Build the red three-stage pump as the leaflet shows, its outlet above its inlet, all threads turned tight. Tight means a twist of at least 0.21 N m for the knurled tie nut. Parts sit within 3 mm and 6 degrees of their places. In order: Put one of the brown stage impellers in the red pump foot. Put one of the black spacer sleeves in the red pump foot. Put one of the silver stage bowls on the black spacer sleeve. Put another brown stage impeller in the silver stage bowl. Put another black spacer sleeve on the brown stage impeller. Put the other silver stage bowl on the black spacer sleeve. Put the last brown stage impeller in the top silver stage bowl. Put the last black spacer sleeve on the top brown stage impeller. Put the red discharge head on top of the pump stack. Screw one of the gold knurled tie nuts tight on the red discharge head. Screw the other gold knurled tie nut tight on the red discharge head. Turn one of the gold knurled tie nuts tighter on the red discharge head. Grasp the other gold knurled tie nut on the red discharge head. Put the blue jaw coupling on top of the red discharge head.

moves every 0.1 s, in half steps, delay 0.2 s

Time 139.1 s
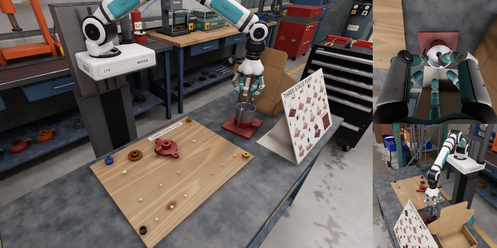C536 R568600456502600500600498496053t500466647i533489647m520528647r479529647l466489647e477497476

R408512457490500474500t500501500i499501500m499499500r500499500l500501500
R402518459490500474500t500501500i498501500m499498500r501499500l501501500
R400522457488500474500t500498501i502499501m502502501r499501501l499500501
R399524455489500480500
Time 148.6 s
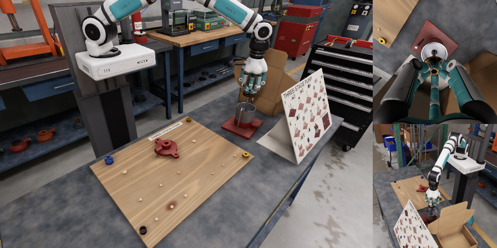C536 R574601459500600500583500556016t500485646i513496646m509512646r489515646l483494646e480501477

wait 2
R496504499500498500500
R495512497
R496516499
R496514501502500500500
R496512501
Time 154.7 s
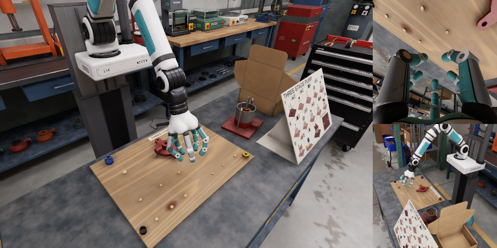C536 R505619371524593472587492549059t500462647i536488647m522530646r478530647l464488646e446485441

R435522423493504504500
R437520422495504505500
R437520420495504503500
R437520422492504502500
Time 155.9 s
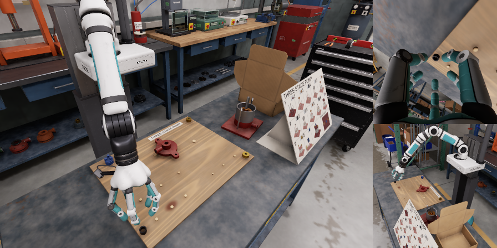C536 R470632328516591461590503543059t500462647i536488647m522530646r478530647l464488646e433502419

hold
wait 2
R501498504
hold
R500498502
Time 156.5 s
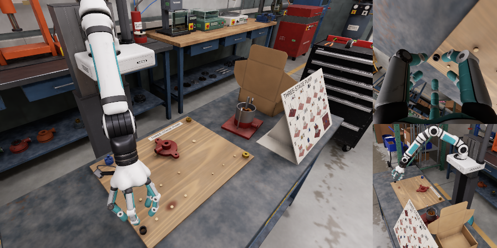C536 R470632328516590461590503543059t500462647i536488647m522530646r478530647l464488646e433502419

hold
hold
R501502496507500503500t500501500r500499500
R502508491513500505500t500505500i496502500m498497500r502496500l503501500
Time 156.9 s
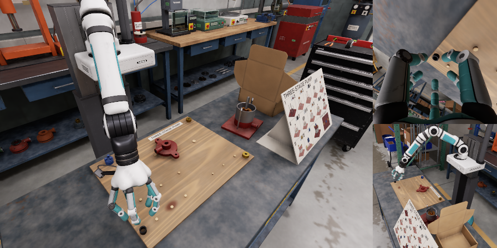C536 R471632328516590461590503543059t500462647i536488647m522530646r478530647l464488646e434502419

R505516487520500508500t500505500m497497500r503496500l504501500
R507518484527500510500t500505500i496502500m497497500r503496500l504501500
R506520482529500512500t500505500i495502500m497496500r503496500l504501500
R506522480530500514500t500505500i495501500r503496500l504501500
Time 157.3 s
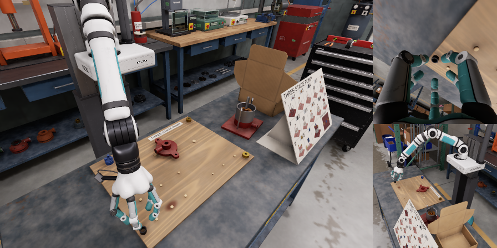C536 R472635326512595472590502543051t500467647i533490647m520528646r480527647l467489646e435507417

R506526482527500512500t500505500i495501500m498496500r503496500l504501500
R505528487523500509500t500505500i495501500m498496500r503496500l504502500
R503526493516500507500t500505500i495502500m497496500r503496500l504502500
R500524500509500504500t500505500i495502500m497496500r503496500l504502500
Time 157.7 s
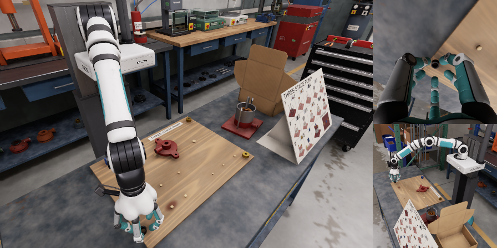C536 R473641322502600494590500543040t500473647i527491647m518524646r483523647l471490646e437527410

R500514502t500505500i495502500m497496500r503495500l504501500
Rt500505500i495502500m497496500r503495500l505501500
Rt500505500i495502500m497496500r503495500l505501500
R498498502t500505500i495502500m497496500r504495500l505501500
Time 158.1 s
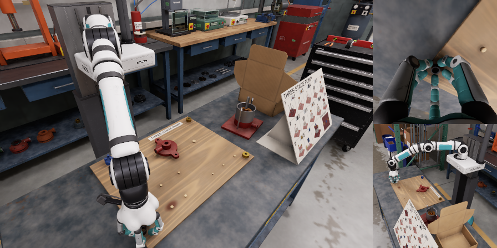C536 R473645322500600500590500543028t500480647i521493647m514519647r487518647l476492647e438541409

Rt500505500i495502500m497496500r504495500l505502500
Rt500505500i494502500m497496500r503497500l505502500
Rt500500499i499500499m499500500r501499499l505502500
Rl505502500
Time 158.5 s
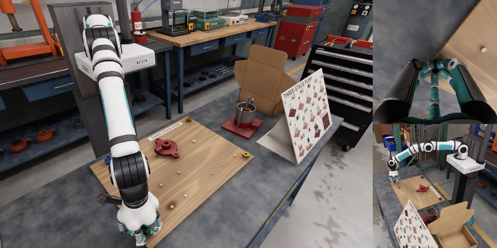C536 R473645322500600500590500543019t500485648i517495648m511516647r490514648l482494647e438541409

Rm500500499l505502500
Rt500503499i496501498m498497498r503496498l502501499
Rt500508497i489504495m494491495r507491495l508502495
Rt500512494i482506490m489486491r511485490l514504490
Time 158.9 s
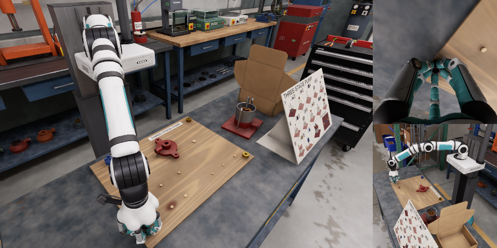C536 R473645322500600500590500543019t500484647i518494647m511516647r490514648l486495648e438541409

R498496502t500513492i480506488m488484489r513483488l517506488
R499480504l516506489
R501458506t500512493l516506490
R512448518495500497500
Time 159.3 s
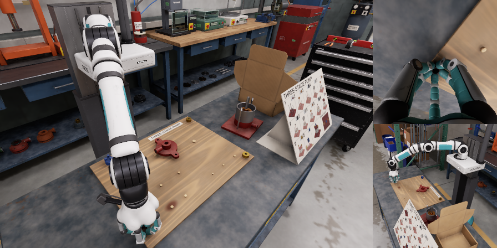C536 R473645322500600500590500543016t500486646i516495647m510515646r490513647l487495646e438541409

R522452534490500494500
R529454545488500494500
R535460556484500491500
R541466564479500488500
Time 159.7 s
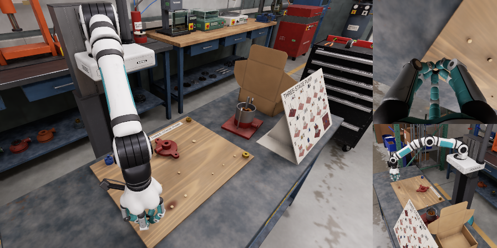C536 R477635327503600495590500543016t500486646i516495647m510514646r490513647l487496646e439526411

R546470574476500485500
R551474581478500483500
R555476586479500482500
R557478586484500485500
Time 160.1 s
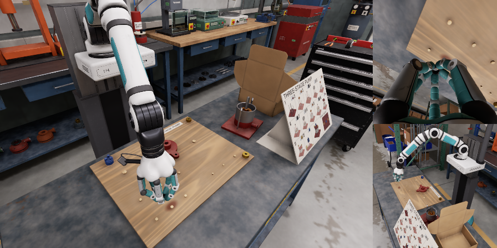C536 R487628341512597478590498543016t500486646i516495647m510515646r490513647l487496646e441504422

R556480584493498487500
R558480583500498490500
R558480583503498493500
R558478583505498493500
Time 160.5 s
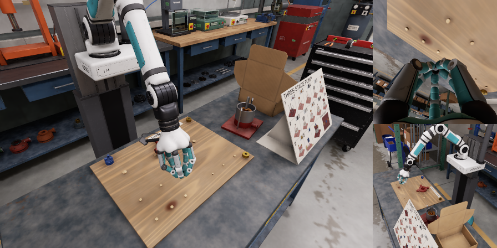C536 R501623359523592469589493544016t500486646i516495647m510514646r490512647l487496646e445491433

R556478582505500495500
R556478582505500495500
R558478581507498494500
R558480583507498494500
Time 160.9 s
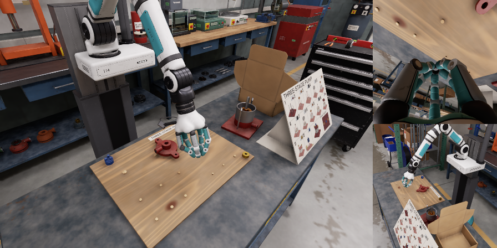C536 R514618377527592471589488544016t500486646i516495647m510514646r490512647l487496646e449486443

R558478581507498494500i481507489m490484490r513484488l515506491
R556478582505498493500
R556478582504498491500
R556478584504498491500
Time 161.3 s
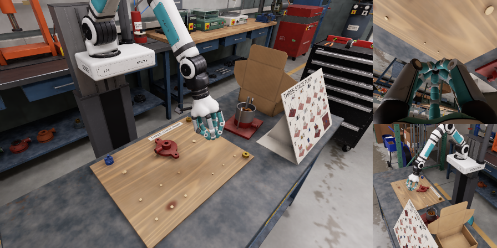C536 R528614396531592476588482545016t500486646i516495647m511514646r491513647l487496646e453482452

R556480582506498490500
R558478581506498492500
R558478581507498496500
R558478581511498502500i481507488m489484489
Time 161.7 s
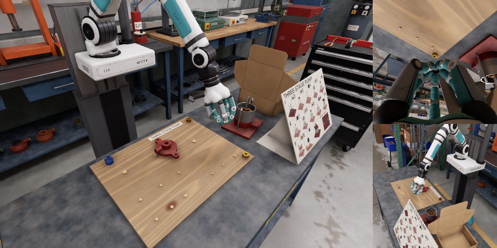C536 R542610414537590479586475545016t500486646i516495647m511514647r491513647l487496646e456480461

R558478581512498508500
R560476581514498515500
R558478581516498523500
R557480579515500527500
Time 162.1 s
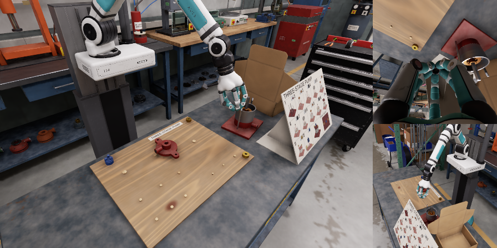C536 R555605432534593486586475544016t500486646i516495647m511514647r491513647l487496646e460481468

R556480575513500528500
R553484572511500530500
R545494562508500527500
R530504542506500519500
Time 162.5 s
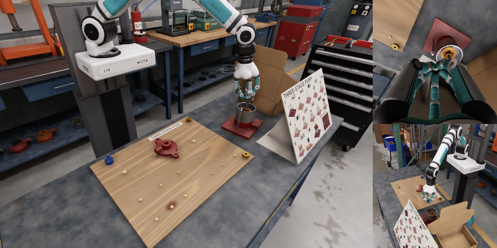C536 R568601450513599496590489542016t500486646i516495647m511514647r491513647l487496646e471489473

R514506524505500511500
R502502510501500504500
hold
Rt501511494m488484489
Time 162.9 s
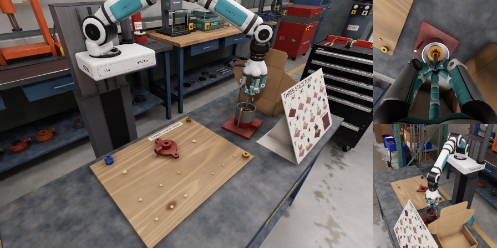C536 R574603458500600500591500542016t500486646i516495647m511514647r491513647l487496646e480502476

R498498498
hold
hold
hold
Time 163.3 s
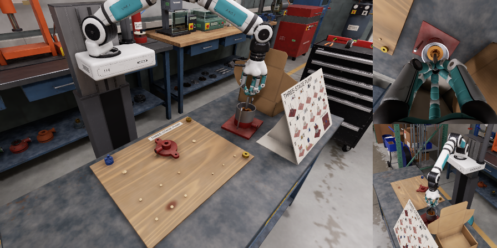C536 R574603458500600500591500542016t500486646i516495647m510514647r491513647l487496646e480502476

hold
hold
R496496499
hold
R496498499
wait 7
R496504501
R496514501
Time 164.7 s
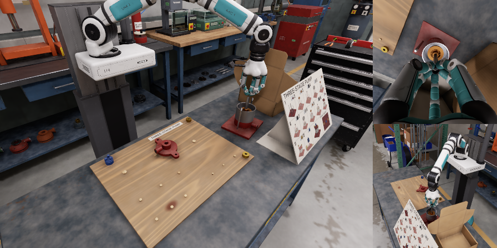C536 R574603458500600500591500542016t500486646i516495647m510514647r491513647l487496646e480502476

R496516501
R498514500
R498516500
R498522500
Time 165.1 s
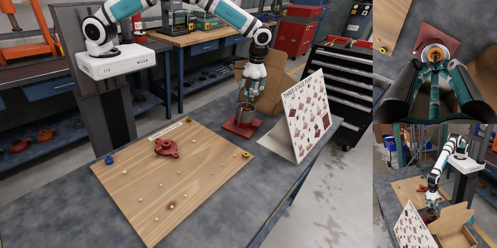C536 R574606458500600500591500542016t500486646i516495647m510514647r491513647l487496646e481503476

R496536501
R496548501
R496546499t501511494i480507487
R496534499
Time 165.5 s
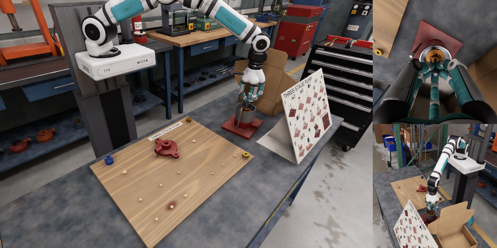C536 R574613458500600500591500542016t500486646i516495647m510514647r491513647l487496646e482506476

R498522500
R498514500
R496506501t501511494r514485488l514507491
Rt501511494
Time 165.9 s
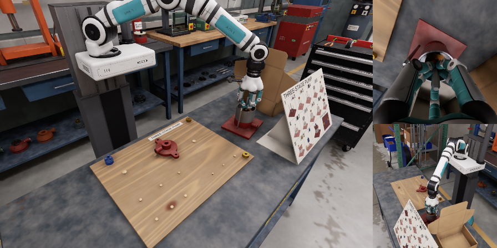C536 R574620458500600500591500542016t500486646i516495647m510514646r490513647l487496646e484511475

Rt501511494
Rt501511494l515506491
Rt501508496i485505491m491487492r510488491l511504493
Rt500503499i495502498m497496498r504496498l504502498
R498498498500502500500t500499500i501500500m500501500r500501500l499500500
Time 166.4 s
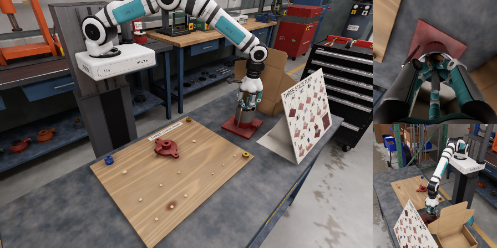C536 R574621458500600500591500542016t500486646i516495647m510514647r491513647l487496646e485511475

hold
R496498501t500499499m500500499r500500499
Ri500500499m500500499r500500499l499500499
Rt500497500i502499500m502502500r498502500l497499500
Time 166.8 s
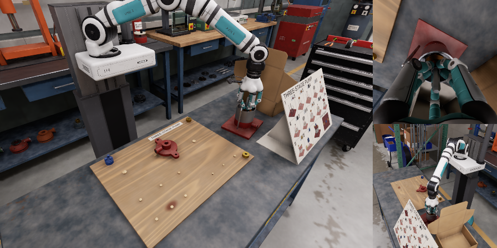C536 R574621458500600500591500541019t500484647i517494647m511516647r490514648l485495647e485511475

Rt500493500i506498499m504506499r496506499l492498499
Ri507498500m504506500r496506500l493498501
Rt500495500i504499500m502503500r497504500
Rt500498500i501500500m500499500r499501500
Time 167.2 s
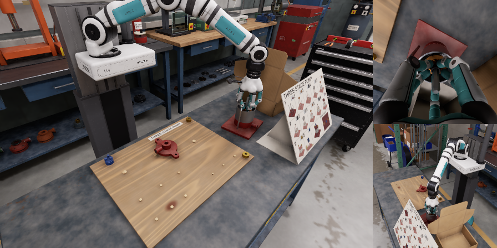C536 R574621458500600500591500541028t500479646i521493646m514519646r487517647l481494646e485511475

R498480498t500496500i503499500m501501500r498502500l496498500
R498456498t500493500i506498500m503504500r496505500l493497500
R496434501t500490500i509497500m505508500r495508500l491497500
R496420501t500489500i510496500m506509500r494509500l489497500
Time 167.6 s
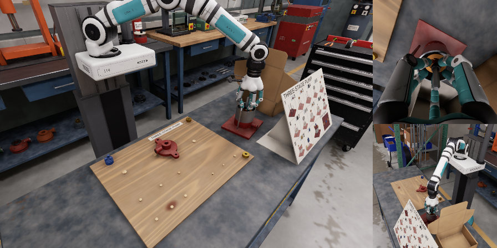C536 R574618458500600500591500541036t500474646i525492646m515521646r485521647l476492647e484511475

R480422492499502496500t500489500i511496500m507510500r493509500l489496500
R452440478497504486500m505506500l492497500
R431462467497506480500r497504500
R419486459495506477500
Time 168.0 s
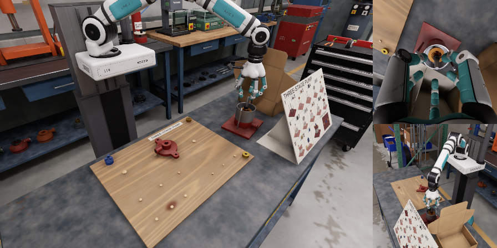C536 R572603457503600499591498540061t500461646i536488646m522531646r478531647l464488647e479501476

R412506459492506473500
R408518457492508473500
R403524454492510475500
R403528453492508481500
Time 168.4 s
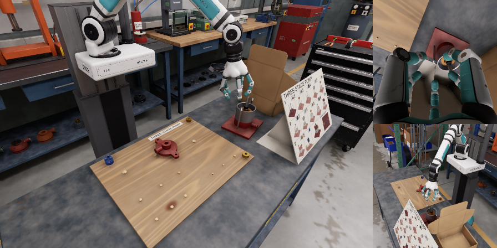C536 R554601448522597494591481536066t500458646i539487647m524533646r476533647l461487647e463481475

R403528453493508489500
R405528454496508499500
R407526454499508506500
R407528454500510510500
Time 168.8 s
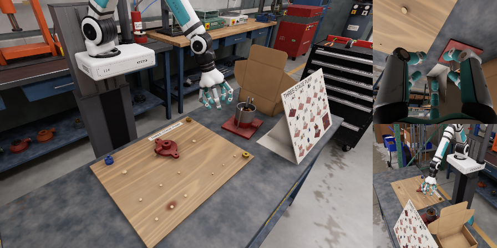C536 R534607437533593487591472532066t500458646i539487647m524533646r476533647l461487647e451473472

R407528452501510512500
R407526452503508512500
R407526452503508512500
R407528452503510512500
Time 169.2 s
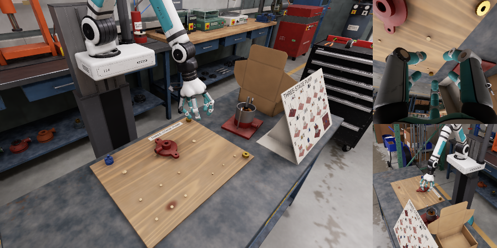C536 R513614427525596486594479525066t500458646i539487647m524533646r476533647l461487647e446471467

R407528454503510512500
R412526455503508512500
R418524457504506509500
R437518467504506509500
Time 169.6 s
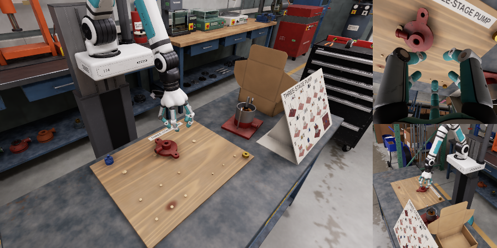C536 R493621417516598487597486518066t500458646i539487647m524533646r476533647l461487647e442472460

R458510479504504509500
R481502490
R493500497
hold
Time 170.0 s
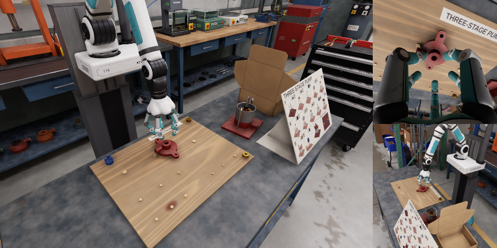C536 R481624410510599490599492514066t500458646i539487647m524533646r476533647l461487647e440473453

hold
hold
hold
R498500500502500500500r500499500l501500500
R502516498505502505500t500503500i497501500m498498500r502497500l504501500
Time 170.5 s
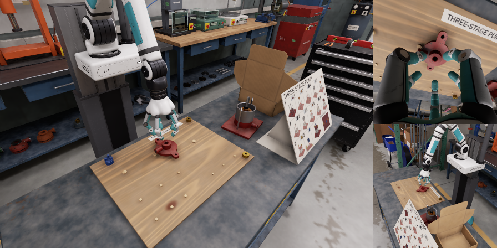C536 R481624410509599490599492515066t500458646i539487647m524533646r476533647l461487647e440474453

R505536495510502510500t500504500i495502500m497497500r503496500l505502500
R506550492513500511500t500504500r503496500l505502500
R505554493510500510500t500504500i495502500m498497500r503496500l505502500
R501546496508502506500t500504500i495501500m498496500r503496500l505502500
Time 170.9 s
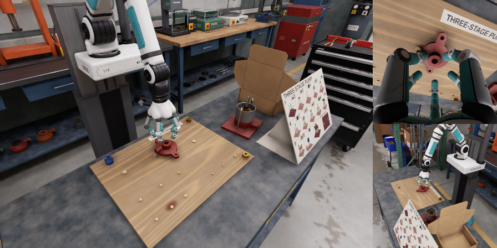C536 R481629410506600494599495513062t500461646i537488647m523532646r477531647l464488647e443477450

R498530500t500504500i495501500r503496500l505502500
R498514500500500500500t500504500i495502500m498497500r503496500l505502500
Rt500504500i495502500m497497500r503496500l505502500
Rt500504500i495502500m497497500r503496500l505501500
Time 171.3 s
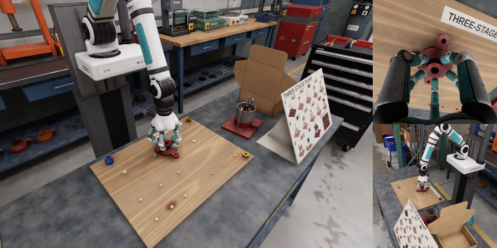C536 R482639409500600501599500513051t500466646i531490647m520528646r481526647l469490647e449486443

Rt500504500i495502500m498497500r503496500l505501500
Rt500504501i495502500m498496501r503496500l501500500
Rt500504501i495502500m498496501r502498500
Rt500505500i500500499m497496500r500500499
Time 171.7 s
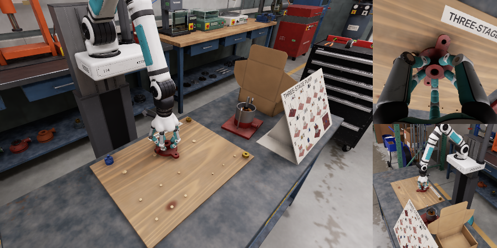C536 R482639409500600500599500513041t500471646i526492647m517524646r484522647l474492647e450486443

Rt500500499i500500499m496495499
Rt500503499i496501499m498498499r503497499l503501499
Rt500512494i482506492m491487492r511485492l517505492
Rt500522489i471509483m483477483r518475483l529509483
Rt500528484i464512474m478471475r522469475l536511475
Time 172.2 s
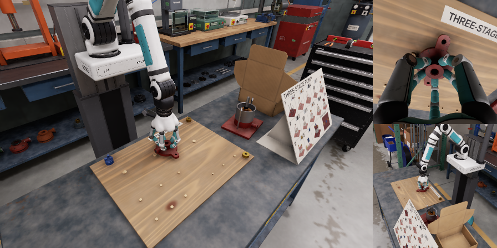C536 R482639409500600500599500513037t500473647i525492647m515521647r484522647l474492647e450486443

R498494500t500527484
R498474500i465511475m479472476
R505452503500496498500
R526432515492484494500i465510475
R546420530487474487500
